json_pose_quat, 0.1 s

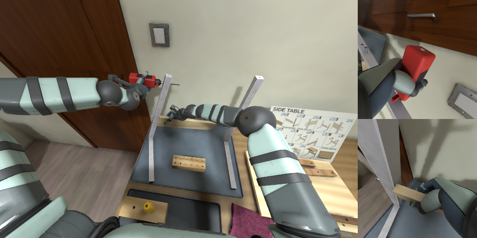R 586 137 164, -33 71 -62, 94 19 -29, 13, tips 9 28 103, 17 50 105, 4 57 107, -10 61 102. L 626 198 429, 91 -24 35, -40 -25 88, 10, tips 19 -27 101, 19 -52 104, 4 -46 101, -9 -55 101. Base. Head 6 48. Camera 134 10 699, 67 6 -74, 10 -100 0
{"right": {"position": [0.586, 0.137, 0.164], "rotation": [0.404, -0.616, -0.657, -0.159], "gripper": 0.013, "thumb": [0.009, 0.028, 0.103], "index": [0.017, 0.050, 0.105], "middle": [0.004, 0.057, 0.107], "ring": [-0.010, 0.061, 0.102]}, "left": {"position": [0.626, 0.198, 0.429], "rotation": [0.553, 0.506, 0.266, 0.606], "gripper": 0.010, "thumb": [0.019, -0.027, 0.101], "index": [0.019, -0.052, 0.104], "middle": [0.004, -0.046, 0.101], "ring": [-0.009, -0.055, 0.101]}, "base": [0.000, 0.000, 0.000], "head": [0.097, 0.835]}

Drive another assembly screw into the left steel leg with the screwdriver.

{"right": {"position": [0.592, 0.114, 0.161], "rotation": [0.421, -0.628, -0.641, -0.134], "gripper": 0.000, "thumb": [0.026, 0.071, 0.073], "index": [0.017, 0.021, 0.089], "middle": [0.005, 0.028, 0.092], "ring": [-0.011, 0.050, 0.099]}, "left": {"position": [0.627, 0.171, 0.430], "rotation": [0.572, 0.514, 0.256, 0.585], "gripper": 0.000, "thumb": [0.021, -0.062, 0.084], "index": [0.015, -0.018, 0.088], "middle": [0.004, -0.043, 0.100], "ring": [-0.009, -0.048, 0.100]}, "base": [0.000, 0.003, 0.026]}
